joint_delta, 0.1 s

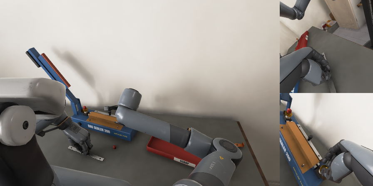R joints 61 44 -57 121 42 -84 65, 544 12 119, 5 2 -100, 95 30 5, 10, tips 16 34 122, 25 61 124, 6 59 123, -13 42 62. L joints 6 59 -5 134 98 -85 -48, 385 183 30, 0 -5 -100, 12 99 -5, 0, tips 17 -44 122, 25 -62 124, 6 -58 123, -14 -43 56. Torso joints 535. Camera -59 -194 673, 82 19 -55, 22 -98 -2

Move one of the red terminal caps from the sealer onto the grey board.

R493498490492492511499513t502492502i500503501m500508503r500499504 L504498493492498500497500t501494498i499507498m500498501r500500500 T499
